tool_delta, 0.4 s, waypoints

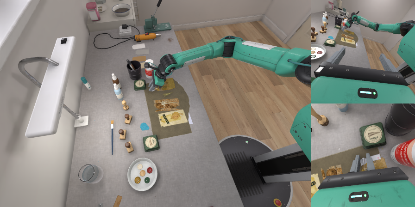R -50 684 530, -48 88 -4, -8 0 100, 20. L 165 501 -64, 6 18 98, 98 -21 -2, 110. Camera 706, -2 85 52, 100 3 0

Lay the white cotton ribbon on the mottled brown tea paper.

R500500502500499500500 L500500500500500500500
